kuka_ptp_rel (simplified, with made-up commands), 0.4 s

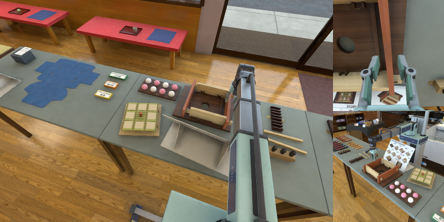R joints -3 87 146 130 0 -87 3, 785 36 128, 0 0 -100, -1 -100 0, 38. Torso joints 704. Base. Camera 25 195 886, 57 20 -79, 33 -94 0

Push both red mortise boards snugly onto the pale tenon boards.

PTP_REL {A1 0.03, A2 -1.78, A3 0.7, A4 0.8, A5 0.01, A6 1.77, A7 -0.03}
